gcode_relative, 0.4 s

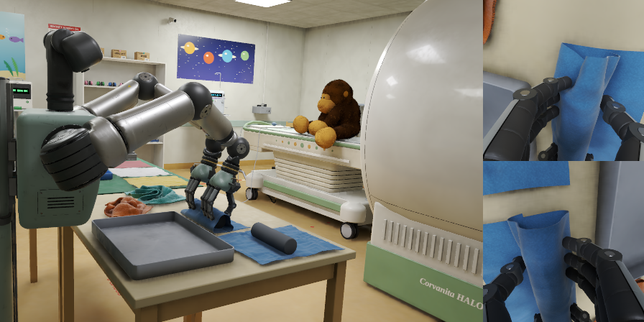R 516 90 852, -35 0 -94, -93 -12 35, 47, tips 0 -57 144, 23 8 147, 0 8 148, -23 8 148. L 499 221 851, -34 -9 -94, 93 12 -35, 49, tips 0 55 144, 23 1 146, 0 -12 148, -23 -11 148. Base. Camera 14 -1173 1233, 42 89 -15, 91 -42 5

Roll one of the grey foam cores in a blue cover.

T1 G91 G1 X9.2 Y0.8 Z-3.7 A0.6 B-0.4 C-0.5 S32.3
T2 G91 G1 X10.2 Y1.0 Z-3.1 A-0.8 B-0.7 C0.4 S34.5
